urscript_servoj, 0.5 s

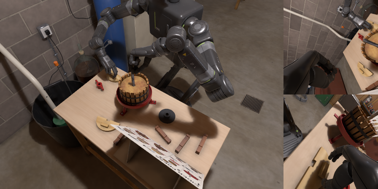R joints 54 50 -66 104 94 -63 -65, 403 -142 52, 11 3 -99, -24 97 0, 56, tips 15 11 124, 23 82 125, 7 82 125, -10 40 66, -21 40 59. L joints 66 61 -19 117 92 -85 -30, 441 260 403, 50 4 -87, -31 94 -13, 0, tips 15 -44 122, 25 -51 126, 5 -51 124, -10 -41 60, -21 -40 54. Torso joints 266. Base. Camera 730 750 949, -34 -53 -78, -82 57 -3
servoj([0.9460, 0.8688, -1.1573, 1.8069, 1.6378, -1.1034, -1.1291]) # right
rq_move(107) # right
set_thumb([0.015, 0.011, 0.124]) # right
set_index([0.023, 0.082, 0.125]) # right
set_middle([0.007, 0.082, 0.125]) # right
set_ring([-0.010, 0.040, 0.066]) # right
set_little([-0.021, 0.040, 0.059]) # right
servoj([1.1507, 1.0599, -0.3365, 2.0501, 1.6091, -1.4825, -0.5323]) # left
rq_move(255) # left
set_thumb([0.015, -0.044, 0.122]) # left
set_index([0.025, -0.051, 0.126]) # left
set_middle([0.005, -0.051, 0.124]) # left
set_ring([-0.010, -0.041, 0.060]) # left
set_little([-0.021, -0.040, 0.054]) # left
set_torso([0.266])
set_base([0.000, 0.000, 0.0000])

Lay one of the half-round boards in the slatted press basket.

servoj([0.9104, 0.8532, -1.1684, 1.7698, 1.6217, -1.0768, -1.1709]) # right
rq_move(153) # right
set_thumb([0.015, 0.020, 0.124]) # right
set_index([0.023, 0.073, 0.125]) # right
set_middle([0.007, 0.073, 0.125]) # right
set_ring([-0.010, 0.040, 0.067]) # right
set_little([-0.021, 0.039, 0.059]) # right
set_thumb([0.015, -0.042, 0.122]) # left
set_index([0.025, -0.050, 0.125]) # left
set_middle([0.005, -0.052, 0.125]) # left
set_ring([-0.010, -0.041, 0.059]) # left
set_base([0.000, 0.000, 0.0001])
